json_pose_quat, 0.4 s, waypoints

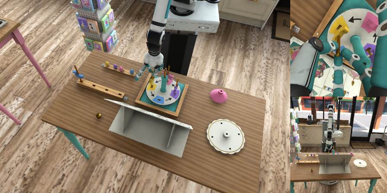R 434 -131 174, 0 -3 -100, 52 85 -3, 11, tips 0 -14 146, 92 -29 144, 8 10 146, -9 11 146, -100 -33 140. Base. Camera 1189 -73 1061, -55 -7 -83, -13 99 -1
{"arm": {"position": [0.434, -0.131, 0.174], "rotation": [0.003, 0.270, 0.963, -0.016], "gripper": 0.011, "thumb": [0.000, -0.014, 0.146], "index": [0.092, -0.029, 0.144], "middle": [0.008, 0.010, 0.146], "ring": [-0.009, 0.011, 0.146], "little": [-0.100, -0.033, 0.140]}, "base": [0.000, 0.000, 0.000]}

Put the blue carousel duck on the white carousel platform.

{"arm": {"position": [0.434, -0.176, 0.221], "rotation": [0.026, 0.317, 0.947, -0.050], "gripper": 0.025, "thumb": [0.000, -0.020, 0.147], "index": [0.112, -0.036, 0.130], "middle": [0.012, 0.017, 0.147], "ring": [-0.013, 0.017, 0.147], "little": [-0.112, -0.036, 0.130]}, "base": [0.000, 0.000, 0.001]}
